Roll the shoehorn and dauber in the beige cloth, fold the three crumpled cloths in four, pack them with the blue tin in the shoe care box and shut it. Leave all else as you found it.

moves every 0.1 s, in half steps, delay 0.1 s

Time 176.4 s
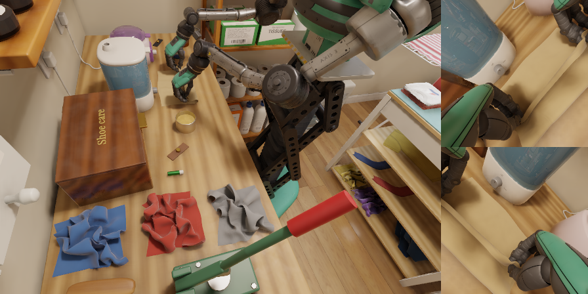C551 R465645483515599507411517457000t515544621i520557625m504554624r487551622l472553609e558587514 L479646435517599500598483501000t517450621i523445625m504446625r487451622l472449609e549580369

R494510499 L496510496e488490497
L498508496e494494499
hold
L502502498
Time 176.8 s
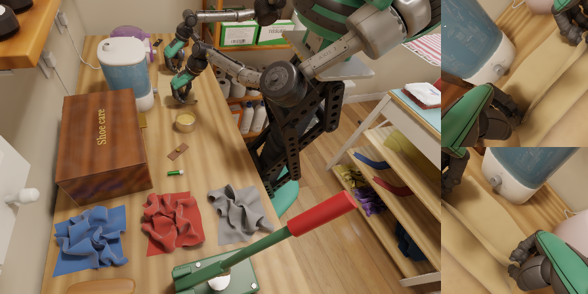C551 R464647483515599507411517457000t515544621i520557625m504554624r487551622l472553609e557587513 L478648435517599500599483501000t517450621i523445625m504446625r487451622l472449609e547579369

hold
hold
hold
hold
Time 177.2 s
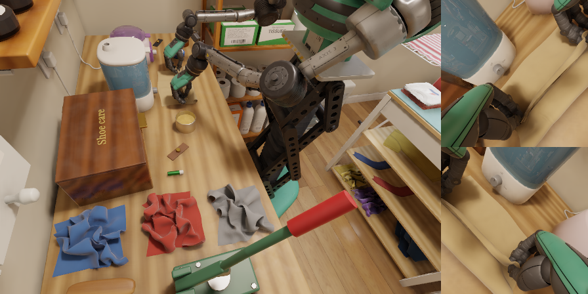C551 R464647483515599507411517457000t515544621i520557625m504554624r487551622l472553609e557587513 L478647435517599500599483501000t517450621i523445625m504446625r487451622l472449609e547579369

hold
Rt503515494i500488496m500496498r500502500l500502500 Lt501489494i497512495m501504497r500498500l500497500
Rt501500500i500498499m500504500r500509500l500507500 Lt499504500i498502498m500496499r500491501l499492501
Rt500486502i500507500m500510501r500514500l500511500 Lt498519503i499492499m500489500r500484501l499486500
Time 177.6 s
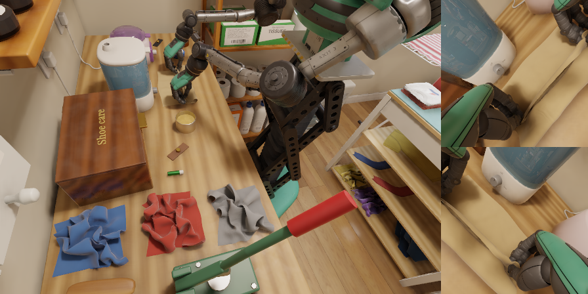C551 R464647483515599507411517457000t515544622i521557625m504555624r487552622l472554609e557587513 L478648435517599500599483501000t517450620i522444626m504446625r487450621l472448609e547579369

Rt500483503i500509500m500511501r501510500l500513500 Lt498523504i500490500m500488501r500488500l500489500
Rt500483503i500510501m500509501r500508500 Lt500519503i499490500m500491501r500491499
Rt500492501i500505500m500504500 Lt500509502i499495501l501494500
Rt500498500i500501500m500501500 Lm500499500r500497500
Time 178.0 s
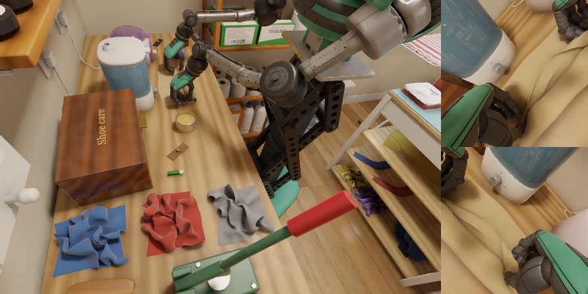C551 R464647483515599508411517457024t515528625i521566625m504566625r488565622l472568609e557587514 L478648435517599500599483501023t515472624i521434625m504434625r487435621l472435609e547579369

hold
Lt500499500
L500498500
hold
R500498500
R496496498 L494498499
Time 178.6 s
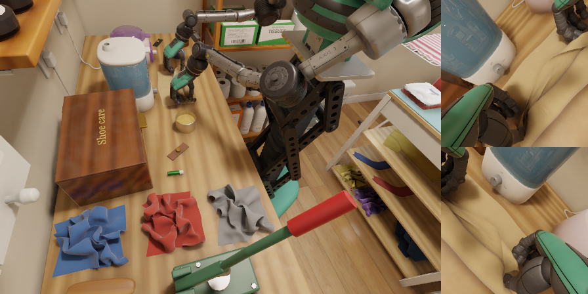C551 R464647483515599507411517457024t515527624i521566625m504567625r487567622l472568609e557587513 L478648435517599500599483501024t515473625i521433626m504433625r487433622l473431609e547579369

R487496495498500502500 L485496495500500502500
R479496494498500504500 L479494494500500504500
R477496494498500504500 L479494494501500506500e490490497
R479494494499500506500 L482494496501500506500e485486493
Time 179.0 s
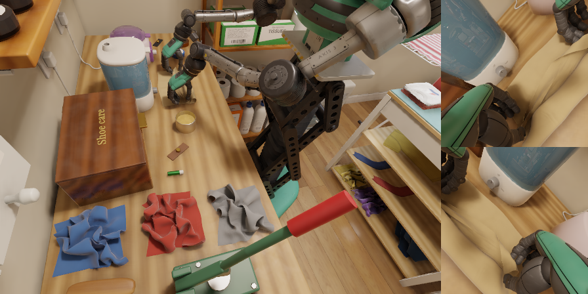C551 R460646482513599507411515457024t515527624i521566625m504567625r487567622l472568609e555587512 L475647434515599500599485501024t515473625i521433626m504433625r487433622l473431609e546578369

R483492494497500506500 L481492494499500508500e485486491
R484488496497500506500 L483490494499500508500e489490493
R484486496497500506500 L484488496501500508500
R490476497497500508500 L493476493501500508500
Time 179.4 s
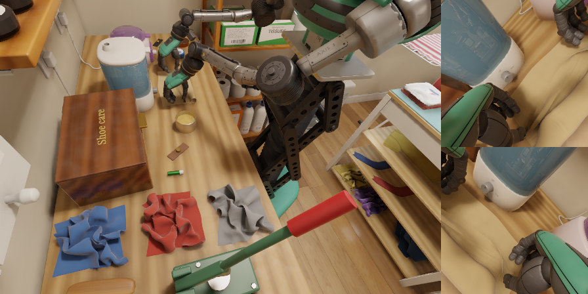C551 R457644481509599505410510457024t515527624i521566625m504567625r487567622l472568609e554587512 L471645433510600500600490501024t515473625i521433626m504433625r487433622l473431609e544575367

R500462500495500511500 L503460486499500510500
R506450503495500513500 L510448483499500512500
R510446501493500511500 L514446483499500512500
R508460501495500509500 L511460489501500510500
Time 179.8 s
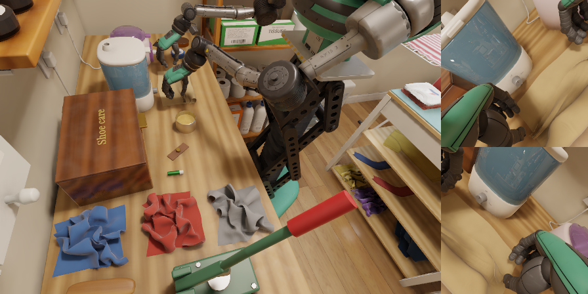C551 R457635481501600501410502456024t515527624i521566625m504567625r487567622l472568609e558587515 L472636430502600500600498501024t515473625i521433626m504433625r487433622l473431609e545576360

L506482495
hold
hold
hold
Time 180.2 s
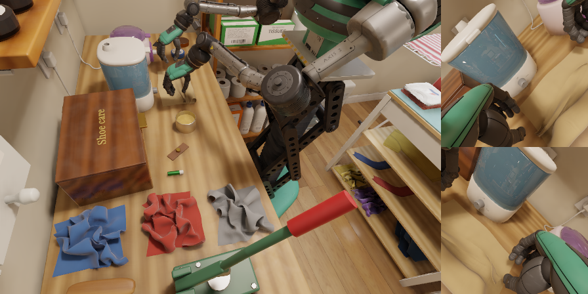C551 R457633481499600500410499456024t515527624i521566625m504567625r487567622l472568609e559586515 L473634429500600500600500501024t515473625i521433626m504433625r487433622l473431609e546576358

R500498500
hold
hold
R500498500
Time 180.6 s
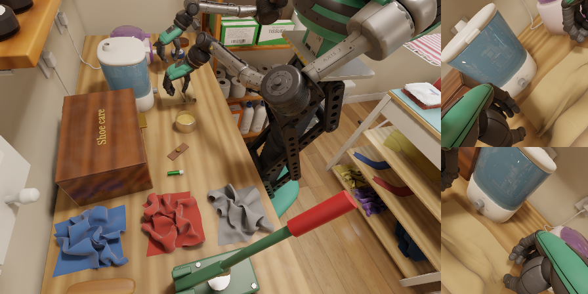C551 R457633481500600500410500456024t515527624i521566625m504567625r487567622l472568609e559586516 L473634429500600500600500501024t515473625i521433626m504433625r487433622l473431609e546576358

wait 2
R511500489500502500500t500499500i500501500m500501500r500501500l501501500 L521496490500514504500
R520502478500506502500t500494500i500507500m500506500r500507500l501507500 L544492478503528508500
R527502471498506504500t500488500i500512500m500512500r500512500l500512500 L557490468503534512500e534498410
R527500469498506504500t500484500i500515500m500515500r500513500l500516500 L559488470505536512500e534490414
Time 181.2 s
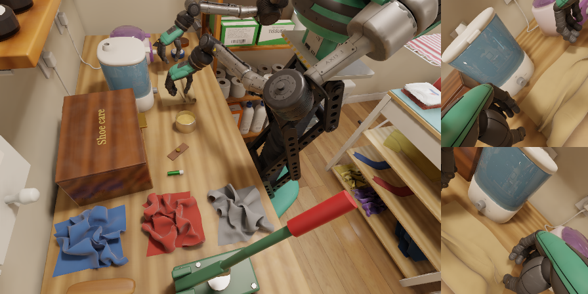C551 R459633479499600500409499458031t515524624i521570625m504570625r487571622l473572609e562588514 L478633427496600501599504489024t515473625i521433626m504433625r487433622l473431609e550576348

R527502471498506504500r500511500 L556488473505536512500
R524504474498506504500 L556490473505536510500
R524504474498506504500t500498500 L554492473503536510500
R526502473498506502500 L554490473503536510500
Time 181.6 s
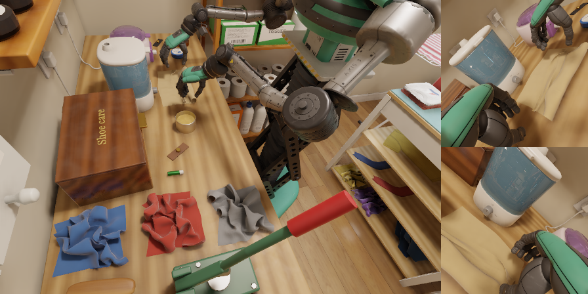C551 R465634473496600499408496462057t515510624i521583625m504583625r487583622l472586609e568590512 L489631421489599506593512465024t515473625i521433626m504433625r487433622l473431609e557573332

R525502471498506502500 L554490473505536510500
R525504471500506504500 L555490471505536510500
R525502471500506504500 L555490471505536510500
R525502471498506504500 L552490473505532510500
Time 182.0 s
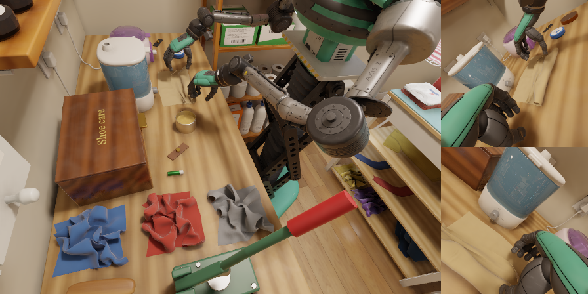C551 R470634467493600498406493466058t515510624i521583625m504583625r487584622l472586609e574591508 L500629416484598512580520444024t515473625i521433626m504433625r487433622l473431609e566567320

R526502473498506502500 L533494483503522506500
R525504471498506502500 L514498495
R526504473498508504500
R522504474498506504500
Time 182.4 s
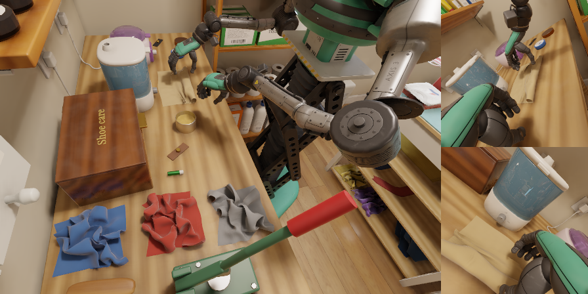C551 R475635462491600498405491471058t515510624i521583625m504583625r487584622l472586609e580593503 L506628413482597516572524434024t515473625i521433626m504433625r487433622l473431609e568564316

R514502483
hold
hold
hold
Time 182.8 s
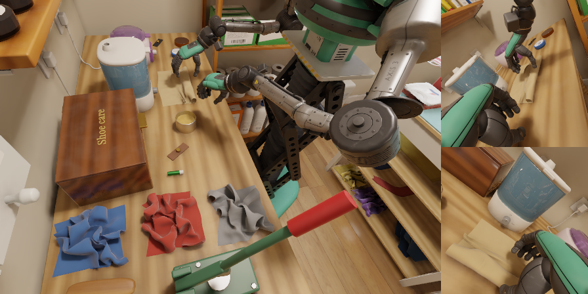C551 R477635459490599497404489473058t515510624i521583625m504583625r487584622l472586609e582593501 L505628413482597516572524435024t515473625i521433626m504433625r487433622l473431609e568564316

hold
hold
hold
R500502500
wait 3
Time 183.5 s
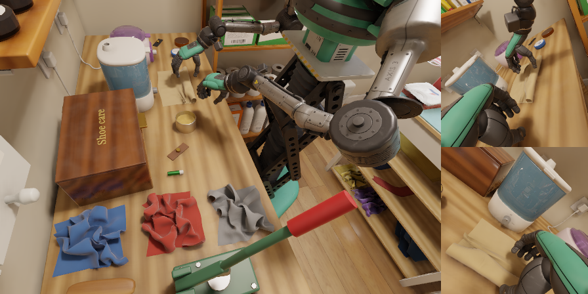C551 R477636459490599497404489472058t515510624i521583625m504583625r487584622l472586609e582593501 L505628413482597516572524435024t515473625i521433626m504433625r487433622l473431609e568564316

R502516500t500503500i500499500m500499500r500497500l500497500
R502532500500500498500t501510500i500495500m500497500
R502544500t500503500i500498500m500499500
R500540500502500498500t500510499i500494500m500496500
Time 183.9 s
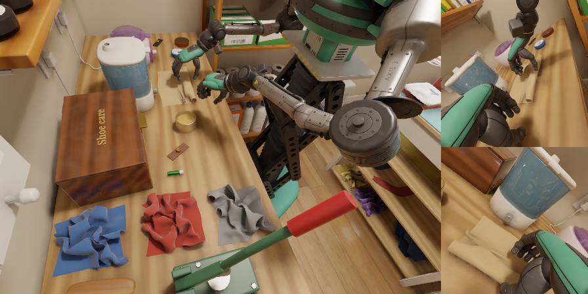C551 R477641459491600497404490473049t516516625i521580625m504581625r487581622l473583609e582593501 L505628413482597516572524435024t515473625i521433626m504433625r487433622l473431609e568564316

R500534500t499497500i500501500m500499500
R500522500i500501500
R502516500
R502514502
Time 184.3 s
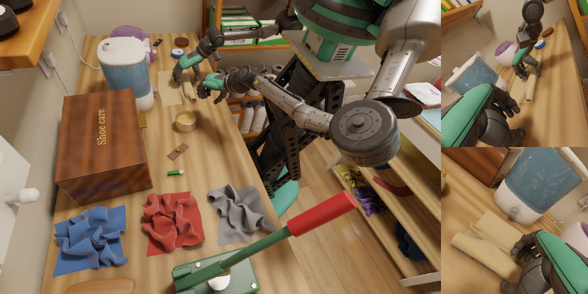C551 R477646459491600498404491472051t514514625i521580625m504580625r487581622l472583609e582593500 L505628413482597516572524435024t515473625i521433626m504433625r487433622l473431609e568564316

R500510500
hold
R500500500
hold
hold
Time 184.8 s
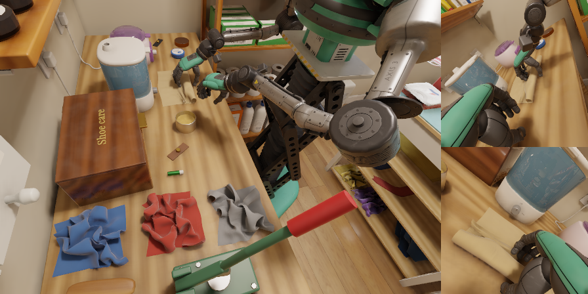C551 R477648459491600498404491473051t514514625i521580625m504580625r487581622l472583609e582594500 L505628413482597516572524435024t515473625i521433626m504433625r487433622l473431609e568564316

Rt501505500i500495500m500495500r500495500l500496500
R500500500
Ri500495500m500495500r500495500l500496500
Rt500504500i500495500m500495500r500495500l500496500
R500500500t500504500i500495500m500495500r500495500l500496500
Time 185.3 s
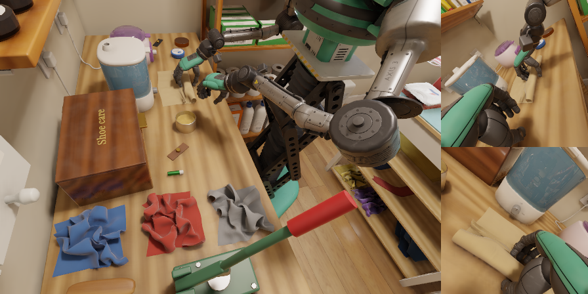C551 R477648459491600498404491473042t515518625i521575625m504575625r487576622l472579609e582594500 L505628413482597516572524435024t515473625i521433626m504433625r487433622l473431609e568564316

Rt500504500i500495500m500495500r500495500l500496500
Rt500505500i500495500m500495500r500495500l500496500
Rt500505500i500495500m500495500r500495500l500496500
Rt500505500i500495500m500495500r500495500l500496500
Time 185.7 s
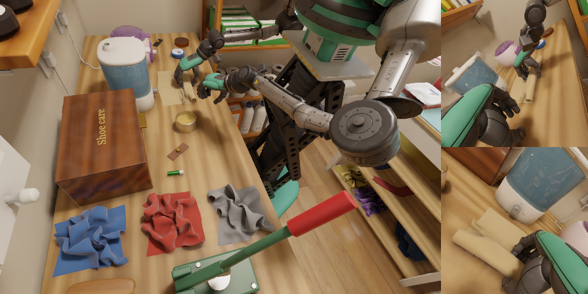C551 R477648459491600498404491473030t515523625i521569625m504568626r487569622l472574609e582594500 L505628413482597516572524435024t515473625i521433626m504433625r487433622l473431609e568564316

Rt500505500i500495500m500495500r500495500l500495500
Rt500505500i500495500m500495500r500494500l500495500
Rt500506500i500494500m500495500r500494500l500495500
Rt500506500i500494500m500494500r500494500l500494500
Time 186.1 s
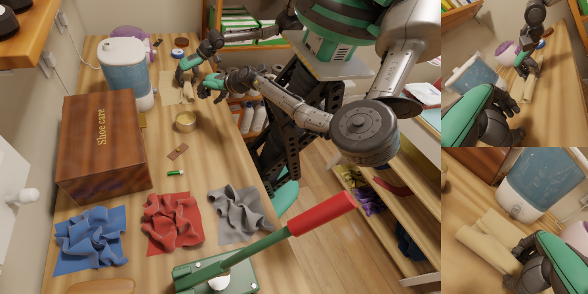C551 R477648459491600498404491473020t515528625i521564626m504562626r487563622l472568609e582594500 L505628413482597516572524435024t515473625i521433626m504433625r487433622l473431609e568564316

Rt500507499i500493499m500494499r500493499l500494500
Rt499503499i500492499m500493499r500498499l500494500
Rm500493499l500494500
Ri500497499m500493499r501500499l501494500
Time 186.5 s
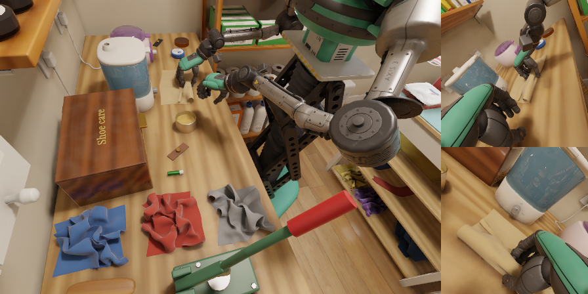C551 R477648459491600498404491473019t516525626i521560626m504558626r487560622l472560610e582594500 L505628413482597516572524435024t515473625i521433626m504433625r487433622l473431609e568564316

Rm500493499l501494500
Rm500493499l500494500
Rm500492499l500494499
Rt500508498i500497499m500496498l500497499
